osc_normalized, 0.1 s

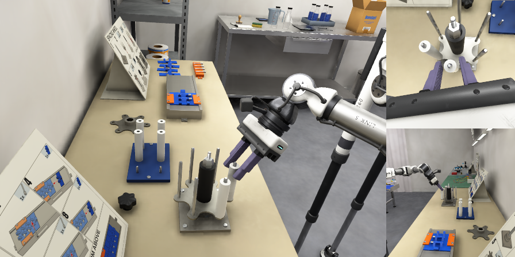R 718 13 137, 59 1 -80, 3 -100 0, 35. Camera 1017 438 546, -34 -78 -52, -93 36 7

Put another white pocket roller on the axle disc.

[-0.002, 0.000, 0.041, 0.000, 0.000, 0.000, 0.37]
